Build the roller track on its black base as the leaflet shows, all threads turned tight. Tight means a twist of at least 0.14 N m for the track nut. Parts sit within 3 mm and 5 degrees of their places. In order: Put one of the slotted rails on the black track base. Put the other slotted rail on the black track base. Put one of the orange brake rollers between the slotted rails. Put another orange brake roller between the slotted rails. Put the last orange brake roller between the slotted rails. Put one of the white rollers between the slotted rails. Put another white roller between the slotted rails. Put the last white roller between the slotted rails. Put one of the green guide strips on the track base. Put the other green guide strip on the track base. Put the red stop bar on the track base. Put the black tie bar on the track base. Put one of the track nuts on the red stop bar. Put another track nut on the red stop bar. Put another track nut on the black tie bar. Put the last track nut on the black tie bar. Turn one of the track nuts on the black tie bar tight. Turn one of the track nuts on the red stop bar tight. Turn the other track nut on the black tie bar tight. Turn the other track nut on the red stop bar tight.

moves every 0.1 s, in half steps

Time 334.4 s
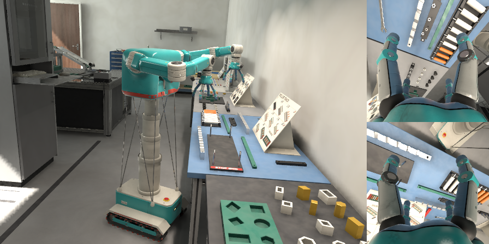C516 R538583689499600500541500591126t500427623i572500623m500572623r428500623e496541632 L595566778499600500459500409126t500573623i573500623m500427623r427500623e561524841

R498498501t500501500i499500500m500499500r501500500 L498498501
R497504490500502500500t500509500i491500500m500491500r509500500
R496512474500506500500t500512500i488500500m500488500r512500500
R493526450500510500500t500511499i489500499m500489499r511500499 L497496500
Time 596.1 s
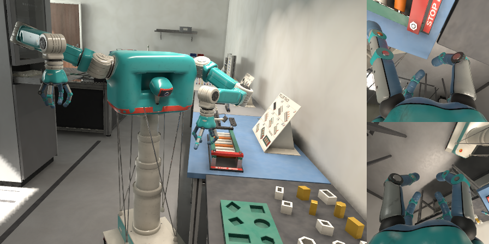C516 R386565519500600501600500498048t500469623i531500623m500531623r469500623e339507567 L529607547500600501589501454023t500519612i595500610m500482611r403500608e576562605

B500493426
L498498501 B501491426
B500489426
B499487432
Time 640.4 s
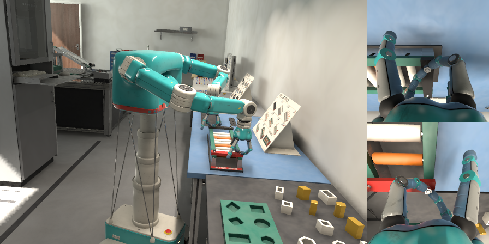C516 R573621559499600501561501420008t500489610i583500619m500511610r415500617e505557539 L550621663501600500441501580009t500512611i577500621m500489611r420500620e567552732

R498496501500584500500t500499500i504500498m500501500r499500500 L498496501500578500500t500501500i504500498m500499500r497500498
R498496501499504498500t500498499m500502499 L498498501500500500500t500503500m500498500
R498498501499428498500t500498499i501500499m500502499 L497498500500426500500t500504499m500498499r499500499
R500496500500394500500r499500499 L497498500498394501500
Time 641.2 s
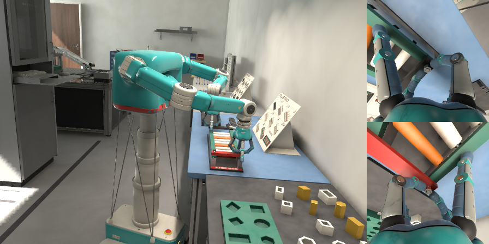C516 R573621559500600500600500500014t500486609i579500621m500514609r416500618e505555538 L550620663500600500400500499017t500516611i590500614m500485611r410500614e565557734

R498496501500390500500t500500501i508500495m500501501r496500497 L498498501500392500500m500499500r493500495
R498496501500390500500t500499501i514500490m500502501r491500493 L498498501500392500500t500501500i506500495
R498496501500390500500t500503502i517500487m500498501r488500490e502490499 L498498501499390498500t500496500m500504500r498500498
R498496501500390500500t500502500i512500491m500496498r490500492 L499498498499390498500t500496498i502500498m500505497r499500499
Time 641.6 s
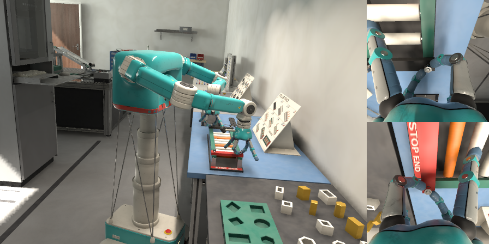C516 R573621559500600500568500573014t500487611i590500614m500514610r410500614e506554538 L550620663501600500432500426014t500514611i596500609m500486611r406500610e563563735

R499496498500418500500t500508495i506500495m500486491r495500496 L497498500498418501500t500490494i498500501m500515490r501500501
R497498500500498500500t500512490i499500500m500480485r501500500 L498498501500498500500t500487489i495500504m500520483r503500503
R497498500500572500500t500508494i495500504m500487491r504500503 L498496501500572500500t500492494i495500504m500513491r506500505
R497496500500604500500t500507496i495500504m500488493r504500503e500502500 L498494501502604499500t500492495i495500504m500512493r507500505
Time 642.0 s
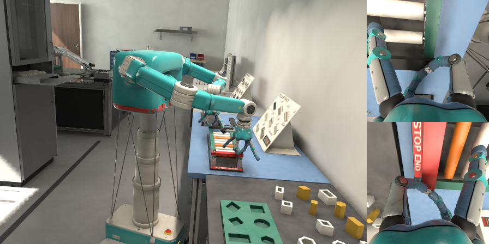C516 R573621559500600500576500565007t500489609i590500613m500510609r413500616e506554538 L550621663500600500424500434007t500511609i591500613m500490608r410500614e563564735

R497496500500610500500t500506497i494500504m500489494r503500502 L498494501499610498500t500494497i495500504m500509496r506500504
R497496500500612500500t500505497i494500504m500490494 L498496501499610498500i494500504m500509495r504500503
R497498500500610500500t500505497i494500504m500491494 L498496501500610500500i494500504m500508495r505500503
R497498500500610500500t500504498i494500503m500492495r499500499 L498496501502610499500t500495497i494500504m500506496
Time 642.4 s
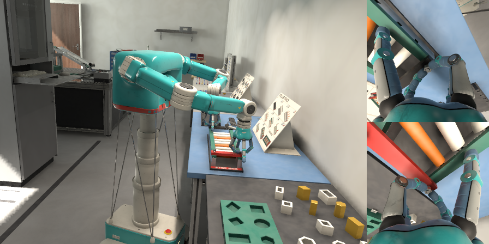C516 R573621559500600500599500489008t500489610i583500618m500510610r417500619e506555538 L550620663500600499401500510008t500511610i585500617m500490610r416500618e565558734

R497498500500610500500t500503498m500493496e500502500 L498496501502610499500t500496497i494500503m500505496r502500501
R497498500500610500500t500503498i497500502m500494496 L498498501500610500500t500497498i495500503m500505497r503500501
R497498500500610500500t500502499m500496498r498500499 L498498501500610500500t500498499i499500501m500503498r502500501
R498498501500610500500t500501500i501500500m500499500r498500499 L498496501502610499500t500499500i502500499m500501500r500500501
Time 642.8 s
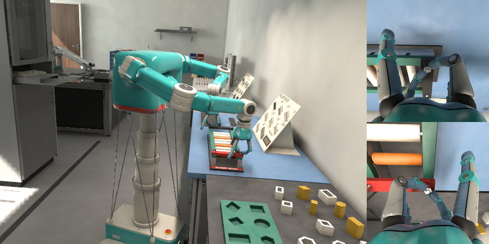C516 R573621559499600500560501420009t500488610i580500620m500511610r419500620e505556538 L550621663501600499439501580009t500511610i581500620m500489610r419500620e567552733

R498498501500584500500t500499500i501500499m500501500r499500499 L498496501502582499500t500501500i503500498m500499500r498500499
R497498500500502500500t500498500m500502500 L498498501500502500500t500503500m500499500
R498498501500426500500t500497500m500503500e502488499 L498498501498428501500t500503499m500498499
R498496501499394498500 L498498501498396501500
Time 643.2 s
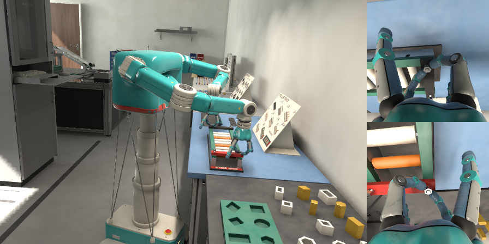C516 R573621559499600500569501427014t500486611i581500619m500513610r419500619e505557538 L550620663500600499431501572014t500514610i583500618m500486610r418500619e567552733

R498494501500390497500i502500499m500502500r497500499 L497498500500390500500t500501500
R498498501500390500500i507500495m500502500r493500495 L497498500500390500500
R500498500500390500500i508500495r493500495 L497498500500390500500
R500496503500390500500r494500496 L498498501500390500500i502500499r498500499
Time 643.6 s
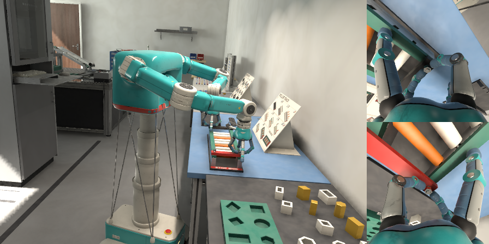C516 R573621559500600500600500500017t500485611i587500615m500515610r412500615e505555538 L550621663500600500400500499015t500515610i583500618m500486610r418500619e565557734

R498496501500390500500i507500495m500501501r494500496 L500496500500390500500t500501501i507500495m500499501r492500495
R497496500500390500500t500499501i506500495r494500495e502490499 L500496500500390500500i510500493r490500493
R500496500500392500500t500504501i507500495m500496501r494500495 L497498500500390500500t500496500i511500492m500503501r489500491
R500496500500390500500t500503498i503500497m500495497r497500497 L497498500499390498500t500497498i506500495m500504498r494500495
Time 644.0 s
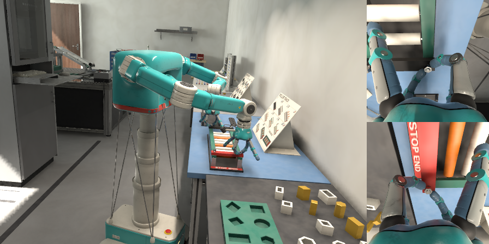C516 R573621559500600500569500573014t500486611i594500610m500514611r406500611e506554538 L550620663500600500432500426013t500514611i594500610m500486611r408500612e563563734

R498498501500416500500t500501500i503500498m500499500r497500497 L498498501499418498500t500499500i504500497m500500501r495500495
R497496500500498500500t500503499i501500499m500496498 L498498501500498500500t500498499i501500499m500503498
R497496500500574500500t500506497i497500503m500491495r503500502e499500498 L498498501500574500500t500494496i499500500m500509494r500500499
R497498500500606500500t500510493i495500504m500485489r505500504 L498496501500606500500t500490493i497500502m500515489r503500502
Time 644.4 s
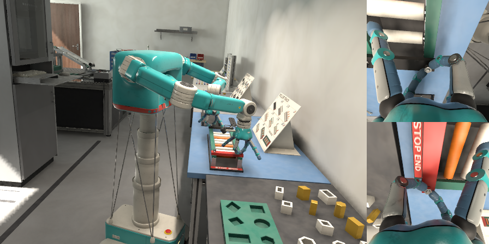C516 R573621559500600500576500565009t500489610i595500610m500512610r406500610e506554538 L550621663500600500424500435009t500512610i592500612m500489609r408500613e563564735

R497498500500610500500t500508494i495500504m500486490r505500504 L498496501500610500500i495500504r504500503
R497496500500610500500t500507496i495500504m500488493r505500504 L498496501499610498500t500491495i496500503m500512492r504500503
R497496500500610500500t500505497i495500504m500490494r505500504e500502500 L498496501499610498500t500493496i497500502m500510494
R498496501500610500500i494500504m500491495r506500504 L498496501502610499500m500509494r501500501
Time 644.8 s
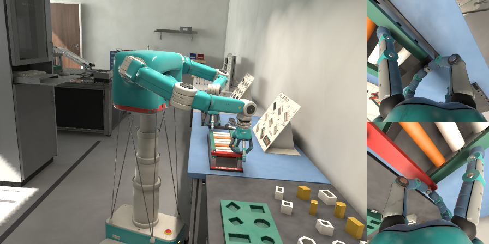C516 R573621559500600500599500489008t500490610i589500615m500511610r412500615e506555538 L550621663501600499401501511008t500511610i585500618m500490609r415500617e565558734

R498496501500610500500t500503498i494500504m500493496r506500504 L498496501502608499500t500494496m500508495
R497498500500610500500i494500504m500494496r506500503 L498496501500610500500t500495497i501500499m500507496
R497498500500610500500t500502499i497500502m500496498r503500502 L498496501500610500500t500497498i501500499m500505497
R497498500500610500500t500501499i502500499m500499499r498500499e500504500 L498496501502610499500t500499499i501500499m500502499
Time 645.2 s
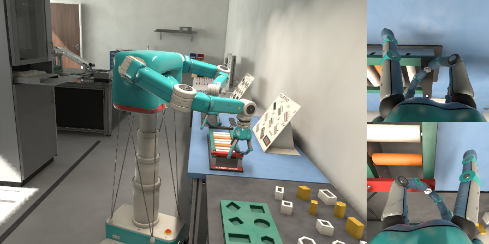C516 R573621559500600501560501420009t500489611i583500619m500511610r418500619e505557538 L550621663501600499439501580009t500511610i581500620m500489610r415500618e567552733

R497498500500596500500t500499500m500501500r496500498 L498496501502596499500t500501500m500500499
R497496500500556500500t500498500i503500498m500502500 L498496501500556500500t500503500i503500498m500499499
R498498501t500497500m500503500 Lt500503500m500498499
hold
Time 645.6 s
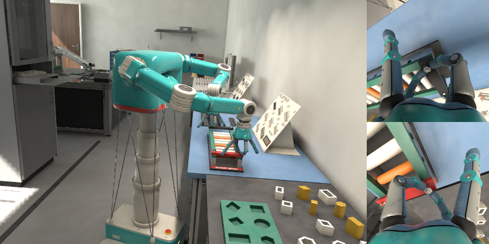C516 R573621559500600501529501404015t500486611i586500617m500514610r414500617e505557538 L550620663501600500471501596014t500514610i580500621m500486610r415500618e568549732

Rt500499499
Rt500499500i504500497m500501500r495500497
R501496502i507500495m500501500r493500494
R501496502500486500500i508500494m500501501r492500494 L498498501500486500500
R501496502500446500500i506500495r494500495 L498498501500446500500
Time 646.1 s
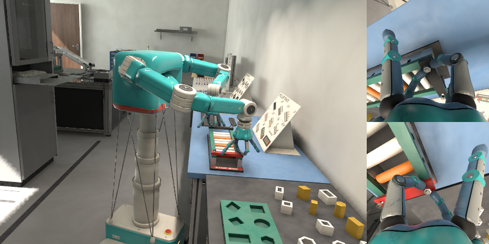C516 R573621559499600501537501407017t500485611i593500611m500515611r407500611e505557539 L550620663500600500462500592015t500515610i580500621m500486610r415500618e568549732

R498496501499410498500t500499500r496500496 L499498498500408500500
R498496501499394498500i502500498m500501500 L497498500500394500500i506500496r498500498
R497496500500390500500i503500498r497500497 L497498500500392500500t500501500i508500495m500499501r494500496
R498498501500390500500r497500497e504488499 L498498501498390501500i512500492r493500495
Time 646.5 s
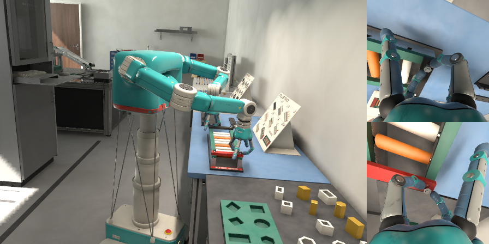C516 R573621559500600500592500461019t500484611i595500610m500516611r407500611e505556539 L550621663500600500408500539016t500515610i584500618m500486610r412500615e566554733

R498498501500390500500i502500498 L498498501498390501500i509500493r493500494
R498496501500390500500 L498498501500390500500i505500496m500499501r494500495
R500496500500390500500 L497496500500390500500i503500497
R499496498500390500500 L497498500500390500500t500501501i504500497
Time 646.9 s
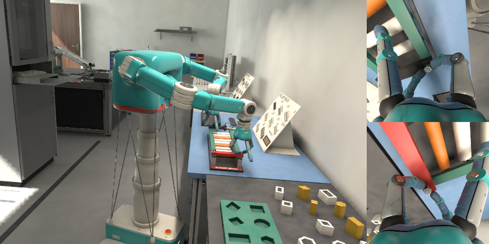C516 R574621559500600500592500540019t500484611i596500608m500516611r408500612e506555538 L550620663500600499409500459017t500516610i588500615m500485611r407500611e565560734

R498496501500390500500t500505500m500495500 L498498501500390500500t500496501i508500493m500504500r497500497
R498498501500390500500e503490500 L498498501500390500500t500497498m500505497r498500498
R498498501500416500500t500501500m500499499 L497498500500418500500t500490493i503500497m500515490r501500500
R498496501500498500500t500503497i498500502m500493495r498500498 L500498500500498500500t500487489i499500501m500520483r503500502
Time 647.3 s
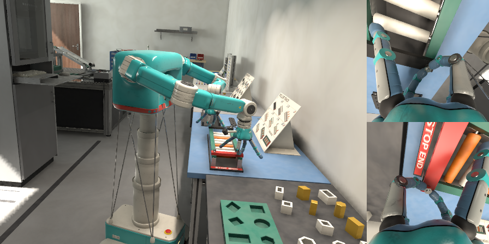C516 R574621559500600500549500587013t500487611i596500608m500513611r408500612e506553538 L550621663500600500451500413008t500511609i591500613m500490609r409500613e562565735

R498496501500574500500t500505496i495500504m500490493r501500501 L500496500499574498500t500492495i496500503m500513491r505500504
R497498500500606500500t500507495m500488492r503500503 L498496501500606497500t500493496i496500503m500511493r504500503
R497498500500610500500t500508494i495500504m500489492r504500503 L498496501502610499500t500494497i496500503m500509495
R497496500500610500500t500508495i495500504m500489493r504500503e500502500 L497496500500608500500t500496498i496500502m500507496r502500501
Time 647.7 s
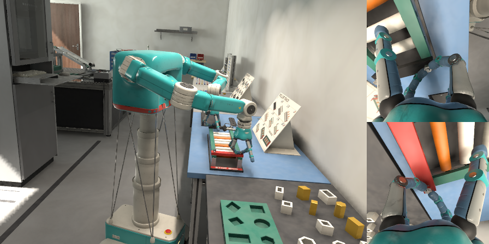C516 R574621559500600500596500529008t500489609i591500613m500510609r411500615e506555538 L550621663501600500405501470008t500511609i587500616m500490609r414500617e564560734

R498496501500610500500i495500504r504500503 L498496501500610500500i498500502
R498496501500610500500t500506497i494500504m500490494 L498496501500610500500i498500501m500506496r502500501
R498496501500610500500i494500504m500491494 L498498501500610500500t500497498i496500502r504500502
R498496501500610500500t500505496i494500504m500492495 L498498501500610500500m500506496r505500503
